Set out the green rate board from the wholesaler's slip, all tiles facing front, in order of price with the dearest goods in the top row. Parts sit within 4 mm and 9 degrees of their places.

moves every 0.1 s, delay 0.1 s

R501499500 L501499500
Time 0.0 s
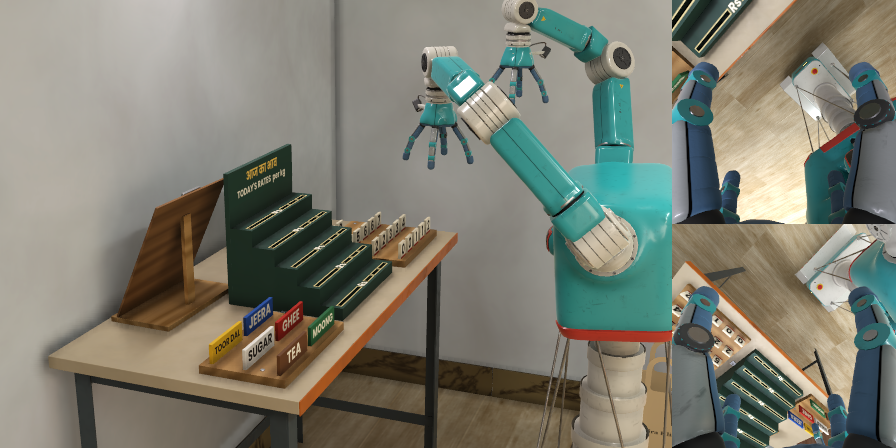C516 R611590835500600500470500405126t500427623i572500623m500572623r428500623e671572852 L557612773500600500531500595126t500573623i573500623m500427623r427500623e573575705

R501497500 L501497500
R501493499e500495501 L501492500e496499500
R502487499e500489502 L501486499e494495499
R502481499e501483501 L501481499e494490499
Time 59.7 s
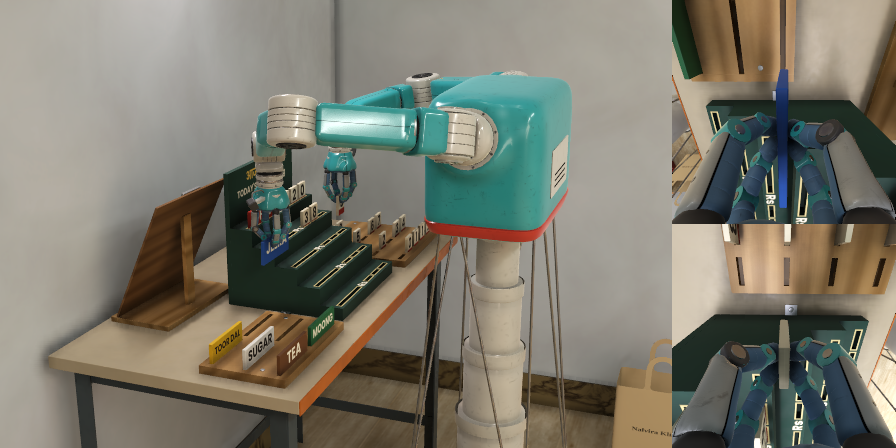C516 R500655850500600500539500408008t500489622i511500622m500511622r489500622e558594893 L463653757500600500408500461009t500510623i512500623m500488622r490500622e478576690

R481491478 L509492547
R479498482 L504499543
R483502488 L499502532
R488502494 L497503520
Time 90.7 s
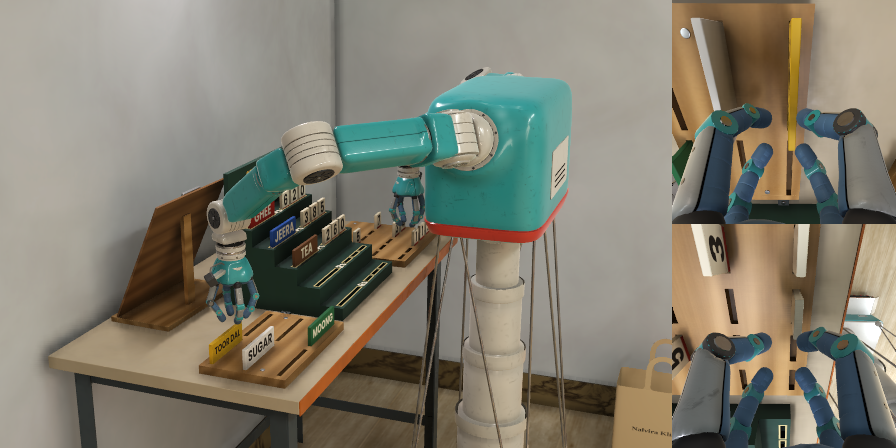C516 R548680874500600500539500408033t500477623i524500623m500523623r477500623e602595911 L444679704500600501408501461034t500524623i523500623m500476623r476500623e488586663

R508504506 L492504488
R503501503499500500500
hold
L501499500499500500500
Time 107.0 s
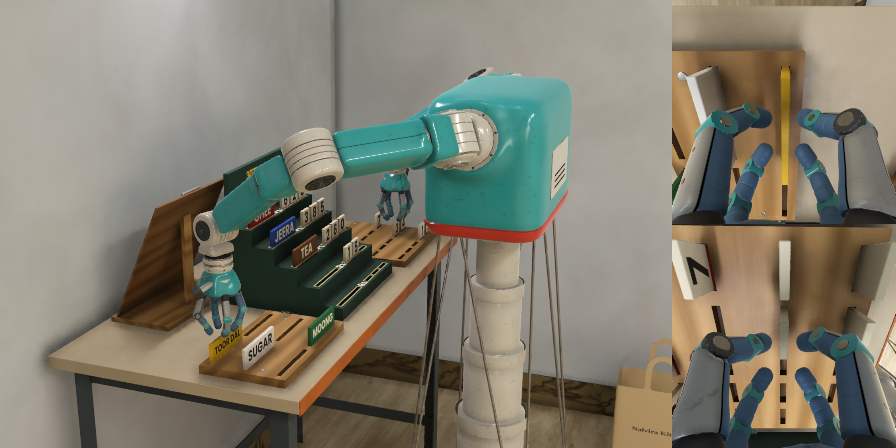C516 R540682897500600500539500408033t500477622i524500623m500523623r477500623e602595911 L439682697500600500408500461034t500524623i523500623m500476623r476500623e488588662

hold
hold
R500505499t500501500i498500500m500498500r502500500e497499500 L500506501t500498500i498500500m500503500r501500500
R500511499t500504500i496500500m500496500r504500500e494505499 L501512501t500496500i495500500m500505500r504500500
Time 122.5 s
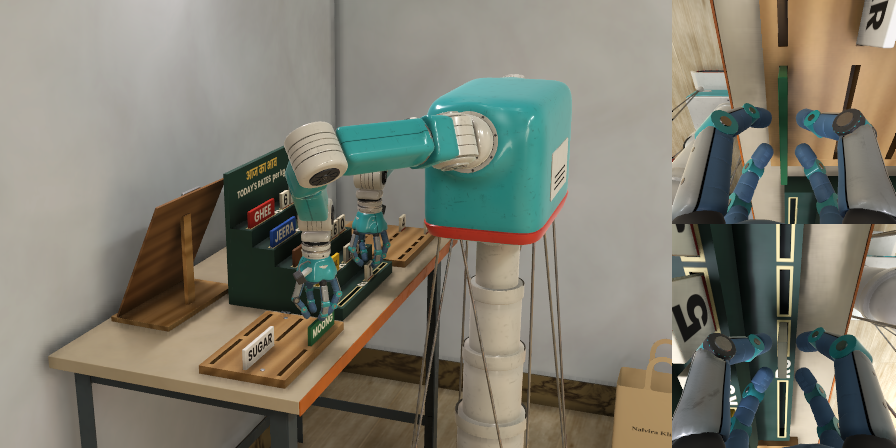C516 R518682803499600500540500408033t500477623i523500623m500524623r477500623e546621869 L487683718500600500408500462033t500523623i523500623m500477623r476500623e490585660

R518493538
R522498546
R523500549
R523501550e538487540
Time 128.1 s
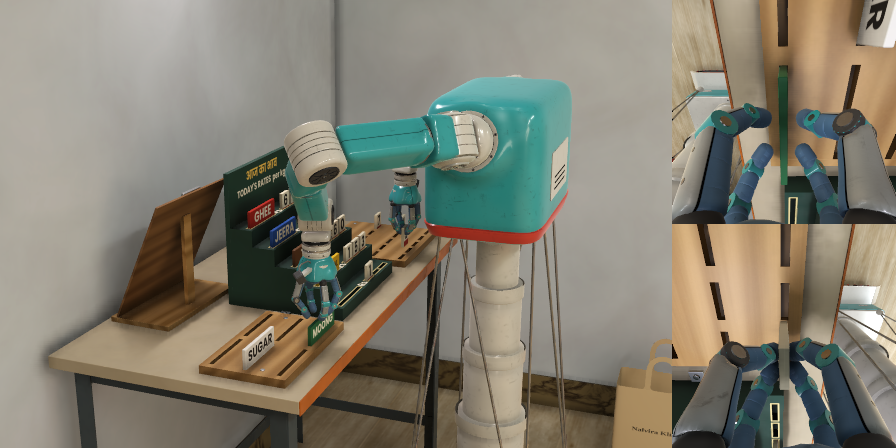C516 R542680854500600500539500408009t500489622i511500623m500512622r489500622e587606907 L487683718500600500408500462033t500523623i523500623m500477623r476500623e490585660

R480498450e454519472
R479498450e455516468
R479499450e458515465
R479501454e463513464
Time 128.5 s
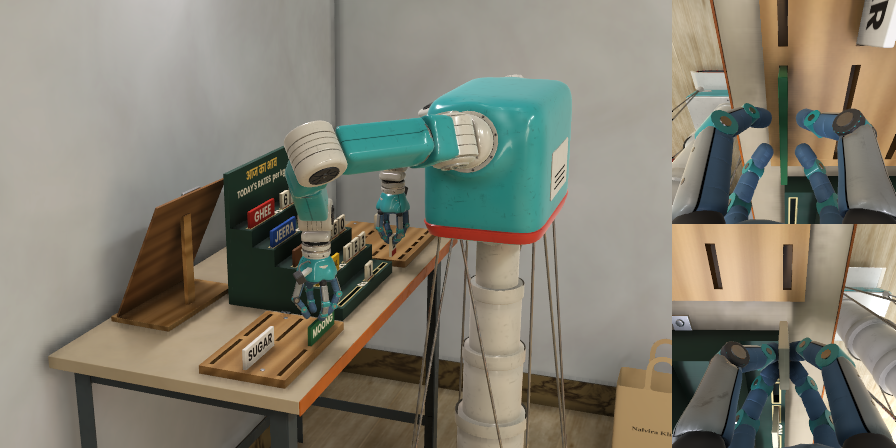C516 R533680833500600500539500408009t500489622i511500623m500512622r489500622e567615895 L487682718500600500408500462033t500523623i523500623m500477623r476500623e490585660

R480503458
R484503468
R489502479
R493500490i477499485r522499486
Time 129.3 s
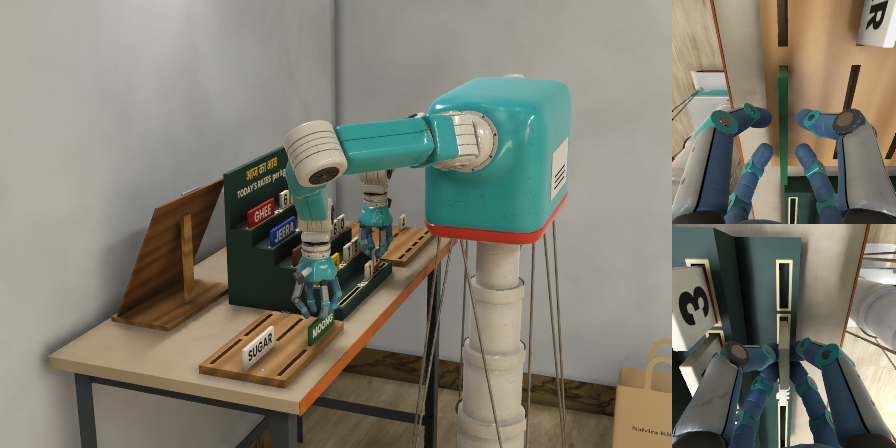C516 R522682813500600500539500408009t500489622i511500623m500512622r489500622e552620878 L487683718500600500408500462033t500523623i523500623m500477623r476500623e490585660

Ri477498485r522498486
Ri477498485r522498486
R502499501i477498485r522498486
Ri477498485r522498486
Ri477498485r522498486
Ri477498485r522498486
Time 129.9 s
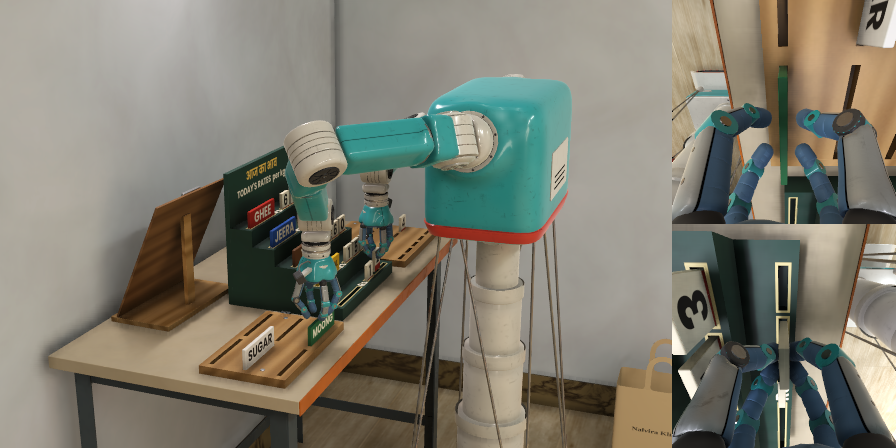C516 R523682813500600500539500408009t500489622i511500623m500512622r489500622e552620878 L487683718500600500408500462033t500523623i523500623m500477623r476500623e490585660

Ri477498485r522498486
Ri477498485r522498486
R500500500i477498485r522498486
R500503500i477498485r522498486
R501504500i477498485r522498486
R501504500i477498485r522498486
R500504500i477498485r522498486
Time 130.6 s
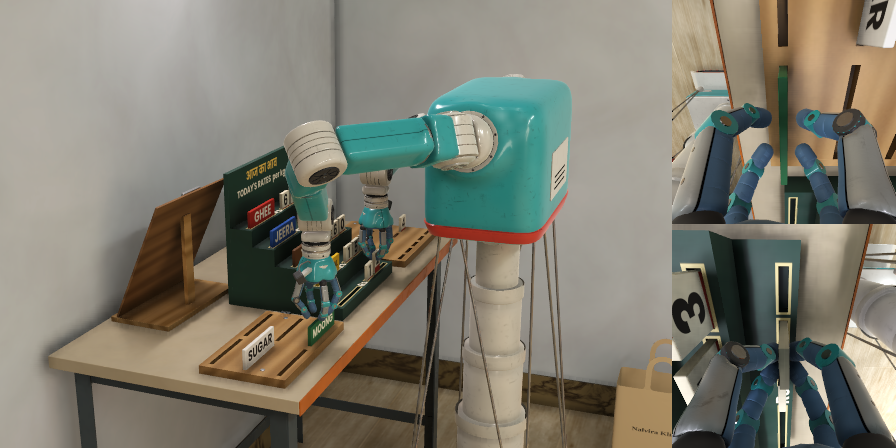C516 R523683813500600500539500408009t500489622i511500623m500512622r489500622e552621878 L487683718500600500408500462033t500523623i523500623m500477623r476500623e490585660

R500505500i477498485r522498486
R501505499i477498485r522498486
R501505499i477498485r522498486
Ri477498485r522498486
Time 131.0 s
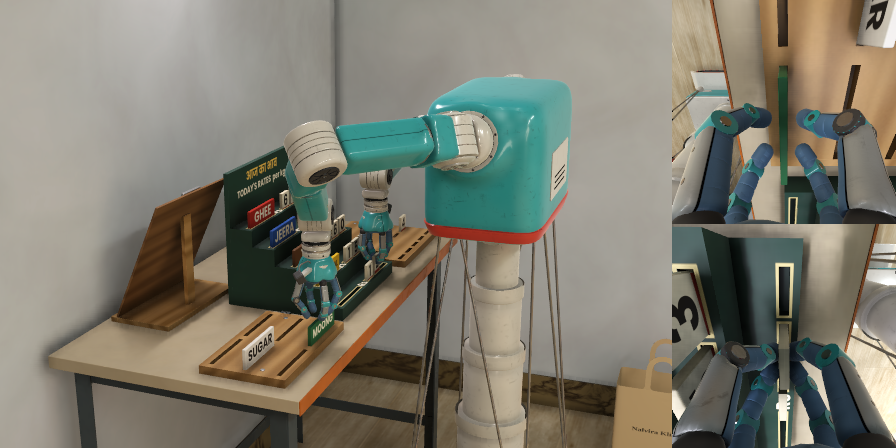C516 R522686813500600500539500408009t500489622i511500623m500512622r489500622e553622878 L487683718500600500408500462033t500523623i523500623m500477623r476500623e490585660

R501500500i477498485r522498486
Ri477498485r522498486
Ri477498485r522498486
Rt500513493i480498488m500482489r519498489
Rt500506497i491499496m500492496r508499496
Rt500499500i501500500m500501500r499500500
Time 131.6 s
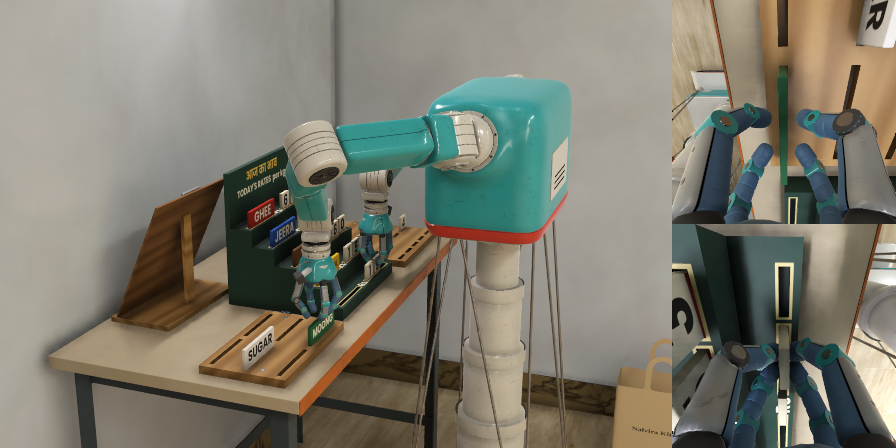C516 R522687813500600500539500408009t500489622i511500623m500512622r489500622e553623877 L487683718500600500408500462033t500523623i523500623m500477623r476500623e490585660

Rt500498500i502500500m500502500r498500500
Rt500497500i503500500m500503500r497500500
Rt500497500i503500500m500503500r497500500
Rt500491500i510500499m500509500r490500500
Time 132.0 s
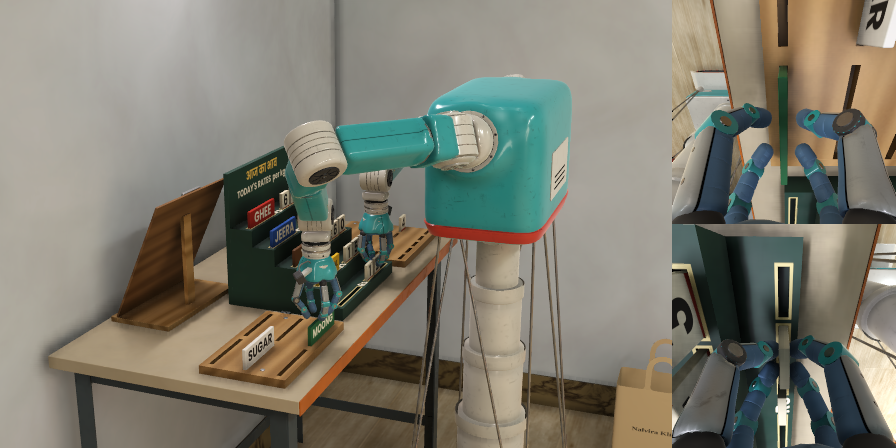C516 R523687813500600500539500408016t500486623i514500623m500515623r486500623e553623877 L487683718500600500408500462033t500523623i523500623m500477623r476500623e490585660

Rt500491500m500509500
Rt500494500i507500500m500506500
Rr497500500
hold
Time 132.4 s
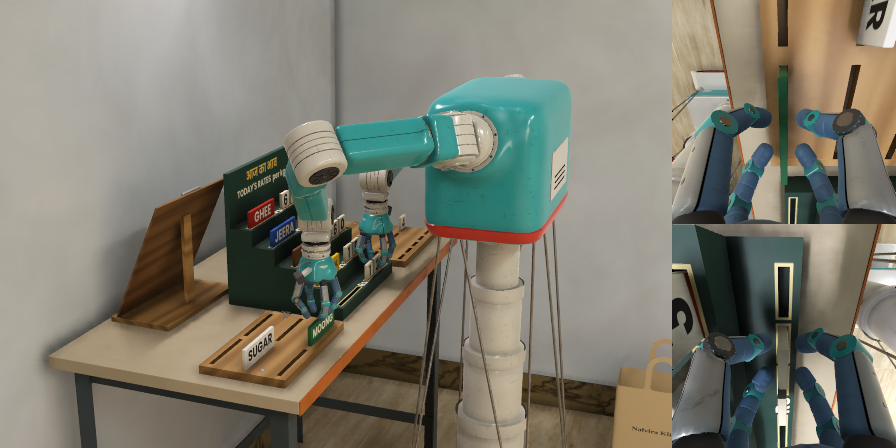C516 R523687813500600500539500408032t500477623i523500623m500523623r477500623e553623878 L487683718500600500408500462033t500523623i523500623m500477623r476500623e490585660

R501492500
R501484501
R500474508
R499467517
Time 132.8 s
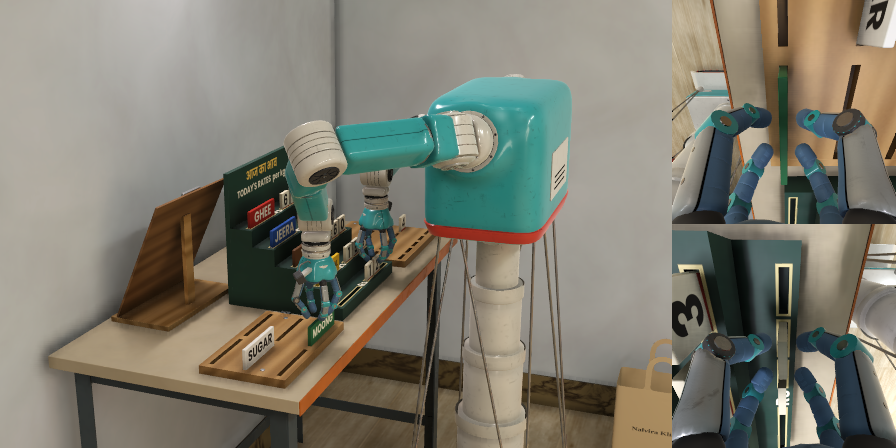C516 R523683814500600500539500408033t500477623i523500623m500523623r477500623e553622878 L487683718500600500408500462033t500523623i523500623m500477623r476500623e490585660

R497464527
R496466535
R494474543
R492483547
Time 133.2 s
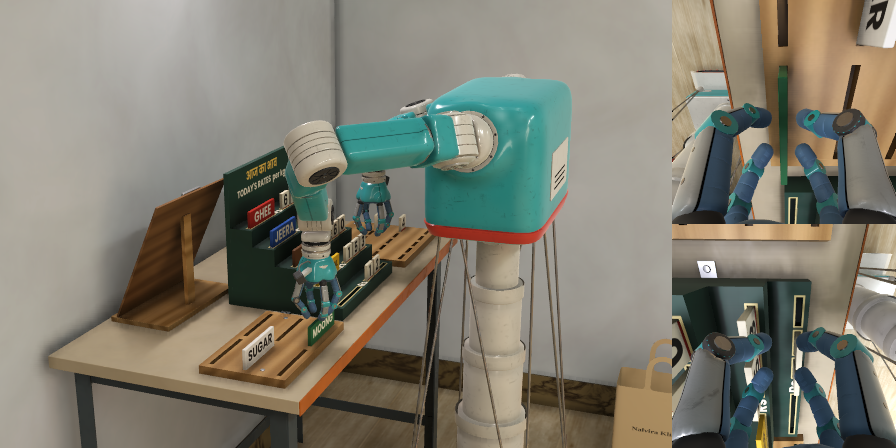C516 R521668826500600500539500408033t500477623i523500623m500523623r477500623e556612887 L487683718500600500408500462033t500523623i523500623m500477623r476500623e490585660

R489491549
R487497549
R484505548
R483513546e513496509
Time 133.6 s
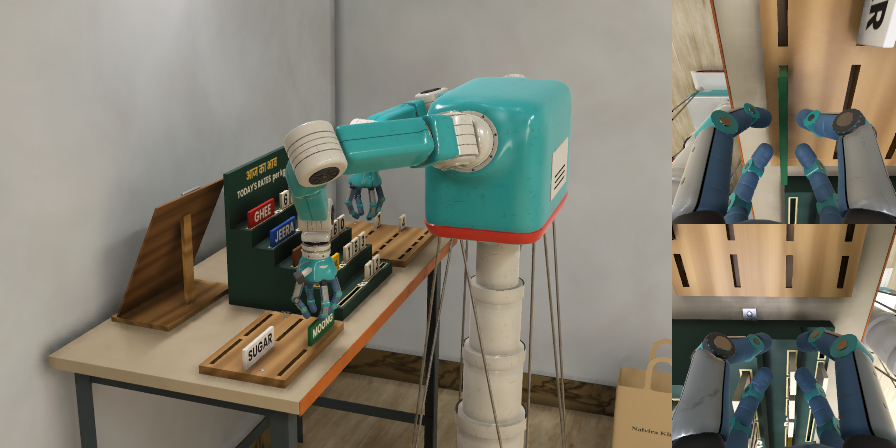C516 R516666847500600500539500408033t500477623i523500623m500523623r477500623e566606897 L487683718500600500408500462033t500523623i523500623m500477623r476500623e490585660

R481517544
R479518543
R477518542
R475518540
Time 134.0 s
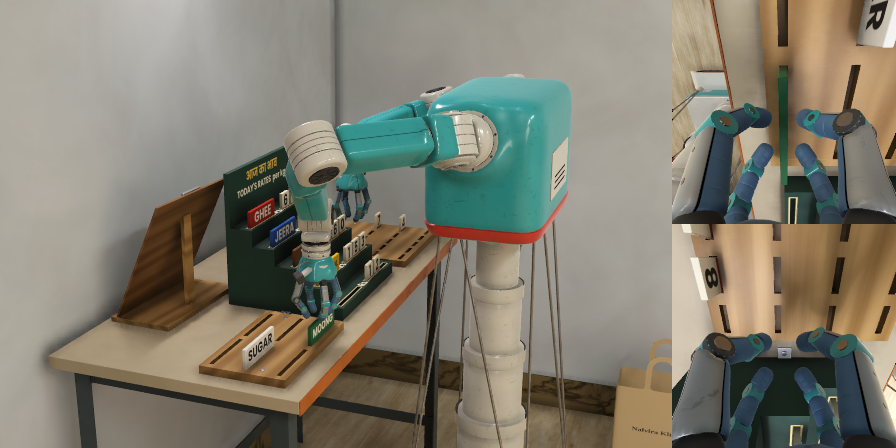C516 R508673867500600499539499408033t500477623i523500623m500523623r477500623e570605900 L487683718500600500408500462033t500523623i523500623m500477623r476500623e490585660

R475516536
R476514532
R482510524
R488507515501500501500
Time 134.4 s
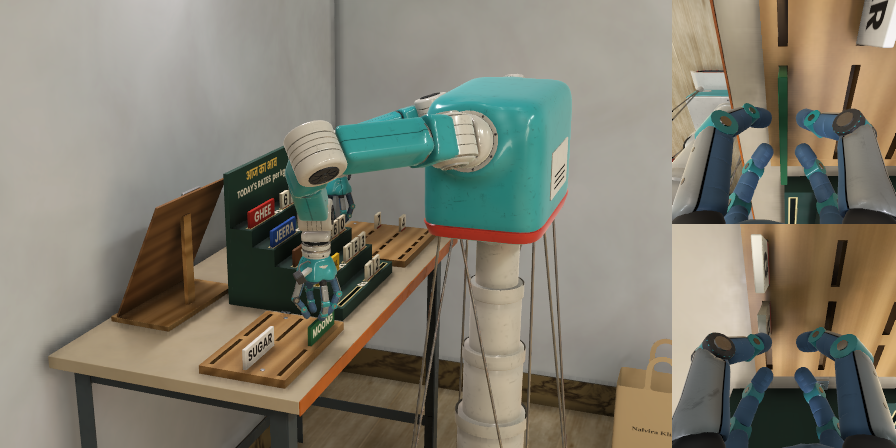C516 R497681882501600499539499408033t500477623i523500623m500523623r477500623e566609896 L487683718500600500408500462033t500523623i523500623m500477623r476500623e490585660

R494503508
hold
R500498500
hold
hold
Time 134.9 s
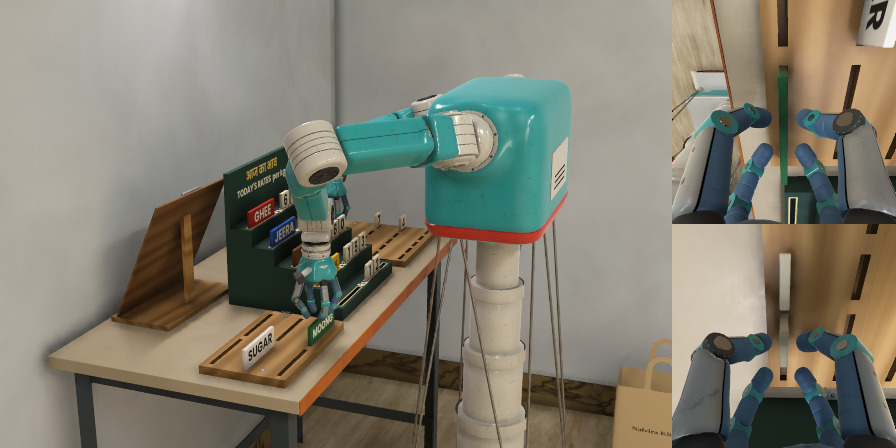C516 R495682885500600500539500408033t500477623i523500623m500523623r477500623e564610894 L487683718500600500408500462033t500523623i523500623m500477623r476500623e490585660

hold
R501505500t500504500i496500500m500496500r504500500 L501506499500499500500t500496500i495500500m500504500r504500500
R501511500 L501512499
R501513500t500504500i495500500r504500500 L501514499t500496500i495500500m500504500r505500500
R501510500t500504500i495500500m500496500r504500500 L501511500t500496500i495500500m500504500r505500500
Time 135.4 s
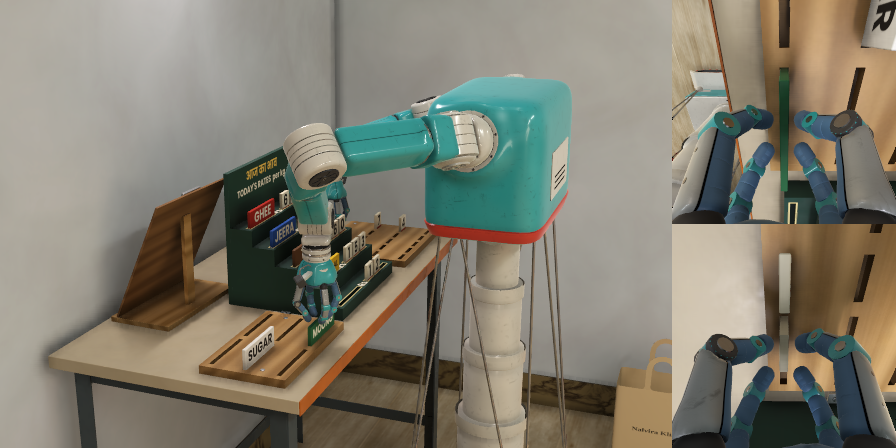C516 R495685885500600500539500408028t500480623i521500623m500521623r479500623e564611894 L488685718500600500408500461028t500520623i520500623m500479623r479500623e489587661

R501507500t500504500i495500500m500496500r504500500 L501507500t500496500i495500500m500504500r505500500
R501504499t500504500i495500500m500496500r504500500 L500503500t500496500i495500500m500504500r505500500
Rt500504500i495500500m500496500r504500500 L500501500t500496500i495500500m500504500r505500500
Rt500504500i495500500m500496500r505500500 Lt500496500i495500500m500504500r505500500
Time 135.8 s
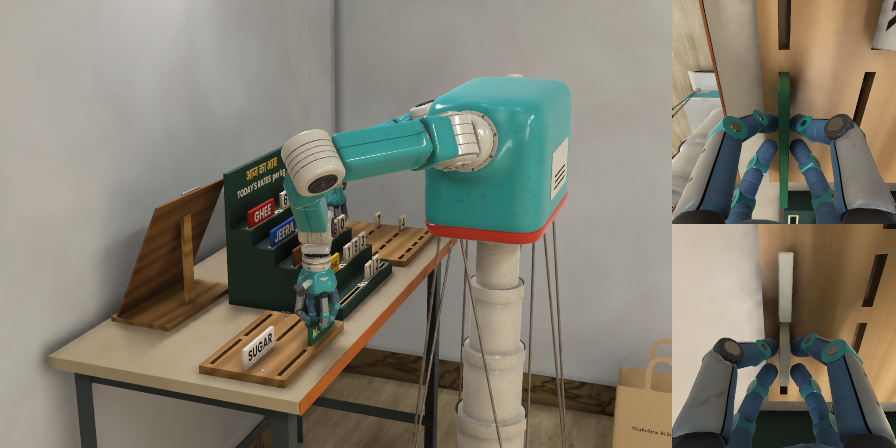C516 R495689885500600500539500408019t500484623i516500623m500516623r483500623e563613893 L487689718500600500408500461019t500515623i515500623m500484623r484500623e489590662

Rt500504500i495500500m500496500r505500500 Lt500496500i499500500m500505500r505500500
R501497500t500499500i500500499m500496500r505500500 L501498500t500501500m500503500r500500499
R501490500t500503498i494500497m500495498r505500497 L501493500t500494497i489500494m500509495r510500495
R502482499t500510494i484500491m500487492r514500492 L501488501t500488493i479500488m500517490r518500489
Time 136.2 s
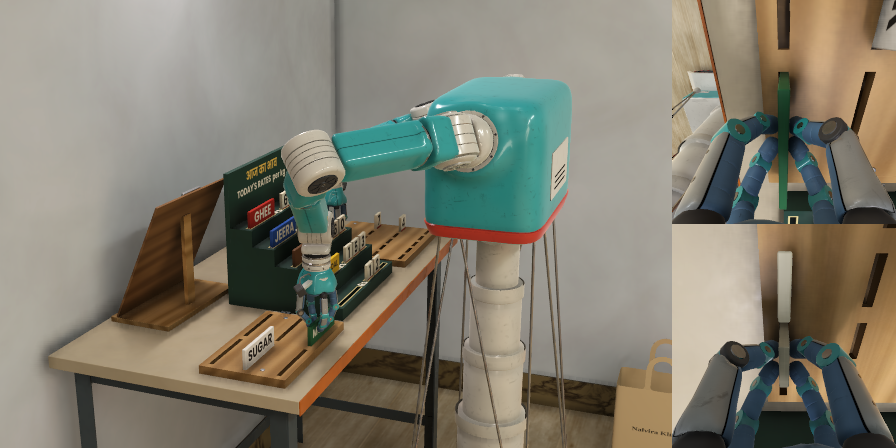C516 R495689885500600500539500408014t500486624i513500624m500514624r487500624e563613893 L487689718500600500408500461014t500513624i514500624m500486624r487500624e489590662

R508477495t500516491i476500485m500479486r521500486 L502482504t500483490i475500483m500522485r524500484
R516478490t500516490i476500484m500478485r522500485 L504480508i476500485
R527483482t500515491i477500485m500480487 L506483516t500485491i477500485r522500485
R537490474 L509489524
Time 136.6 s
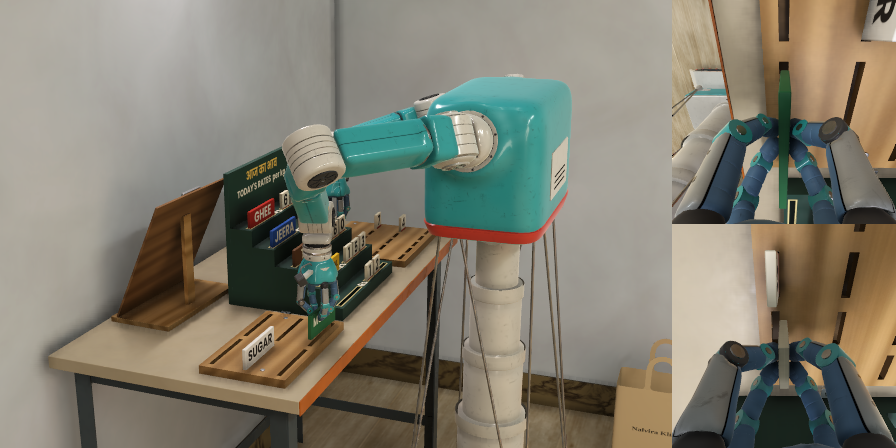C516 R498681883500600500539500408009t500489622i511500622m500511622r489500622e567609897 L488683720500600500408500461009t500511622i511500623m500489622r489500622e489586661

R541493467 L512493531e483503527
R540494463 L513495536e482505534
R536494460 L514497539e483510538
R533494456 L514498540e485512539
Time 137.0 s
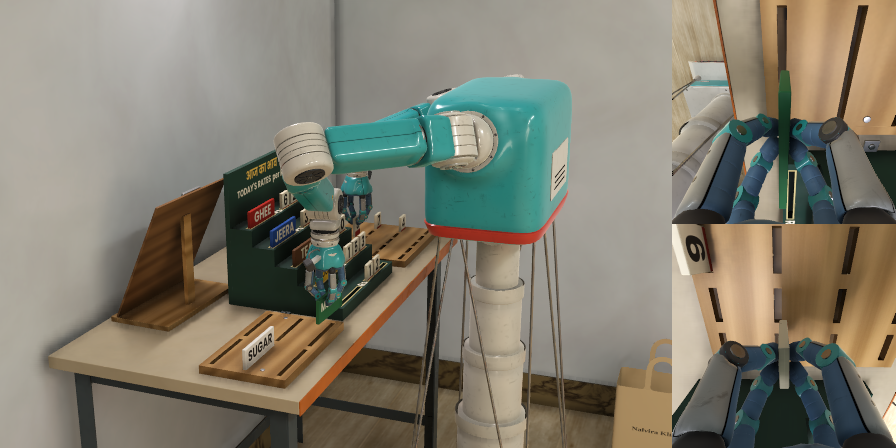C516 R514677870499600501539501408009t500489622i511500622m500511622r489500622e576607902 L493680732500600500408500461009t500511622i511500623m500489622r489500622e483588672

R528494452 L513499539e488513539
R522494450 L512499539e490511539
R515496448499500499500 L513500538e492510539
R510499448 L512500538
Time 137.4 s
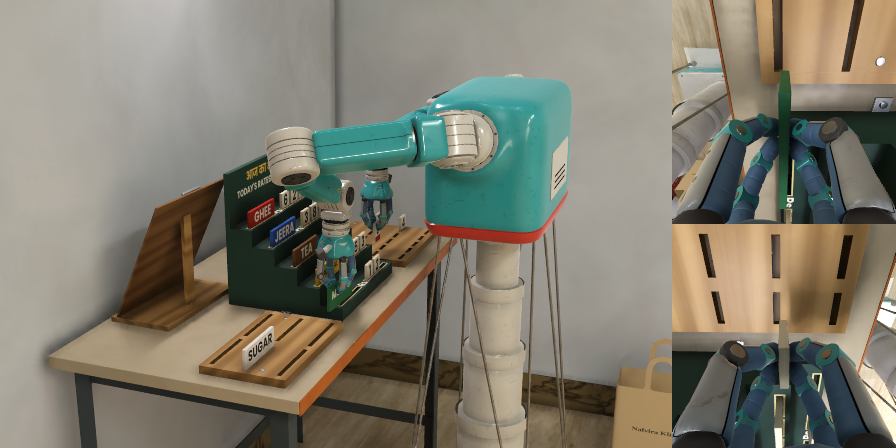C516 R526676850499600501539501408009t500489622i511500622m500511622r489500622e575609901 L498680749500600500408500461009t500511622i511500623m500489622r489500622e478593689

R505506452 L510501533
R501514459 L508502527
R499514470 L506502519
R499510481 L504502512
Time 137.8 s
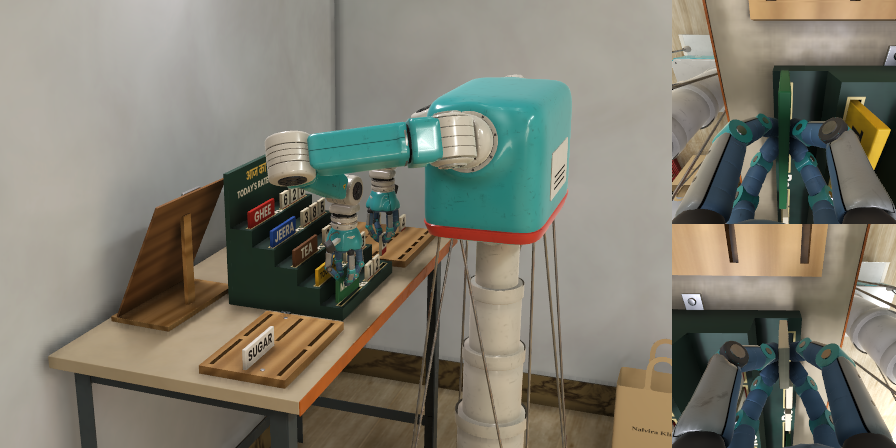C516 R528679829500600500539500408009t500489622i511500622m500511622r489500622e564617891 L503681764500600500408500461009t500511622i511500623m500489622r489500622e477597704

R500505491
L501499501
hold
hold
